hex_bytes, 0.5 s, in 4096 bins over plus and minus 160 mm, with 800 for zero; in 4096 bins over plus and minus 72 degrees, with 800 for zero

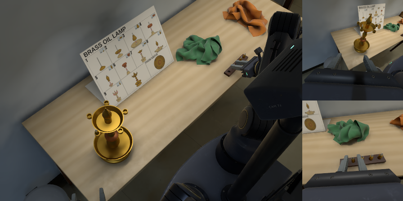R 412 1152 968, -58 55 61, 73 0 69, 27. L -183 910 264, -17 58 80, 98 0 21, 69. Base. Camera 1199, 0 84 55, 100 0 0

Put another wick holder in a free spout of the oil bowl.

7AE7FF8A1800800800C1C8008008008008008005F0800800800
